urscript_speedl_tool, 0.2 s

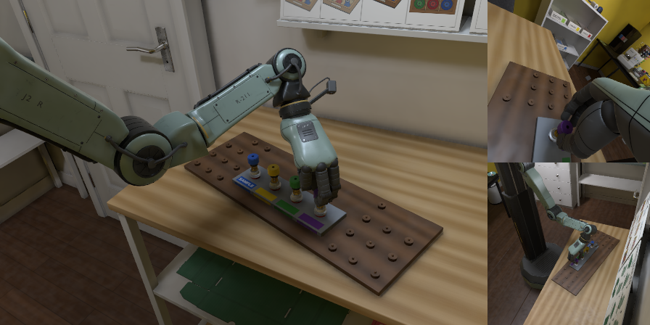R 91 583 713, 0 100 0, 25 0 -97, 23, tips 20 34 149, 31 76 150, 8 76 149, -14 51 67. Base. Camera 1473, -7 57 82, 99 12 0

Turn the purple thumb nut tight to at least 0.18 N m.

speedl(in_tool([0.002, 0.000, 0.000, 0.00, -0.01, -1.07]), a=5)
rq_move(194)
set_thumb([0.001, -0.013, 0.004])
set_index([0.000, 0.016, 0.000])
set_middle([0.000, 0.016, -0.001])
set_ring([0.000, 0.000, 0.000])
set_base([0.000, 0.000, 0.00])
